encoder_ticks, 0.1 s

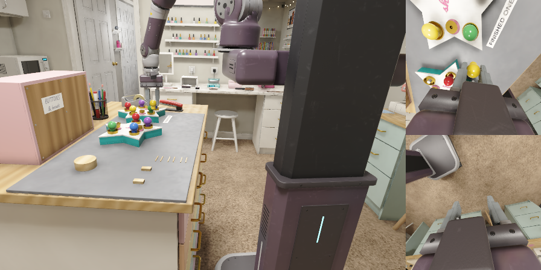R joints 14 21 36 112 0 11 -91, 349 -257 178, 0 0 -100, 98 -22 0, 63. L joints 39 50 27 74 1 29 -40, 410 469 114, 1 -1 -100, 0 -100 1, 29. Torso joints 871. Base. Camera -646 351 348, 93 -10 -35, -10 -100 2
2202,2286,2458,3320,2046,2176,1017,63,2492,2620,2351,2889,2062,2380,1591,29,871,0,0,2048

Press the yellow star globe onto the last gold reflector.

2202,2286,2458,3320,2044,2176,1019,63,2567,2610,2344,2889,2052,2398,1525,15,871,0,0,2048
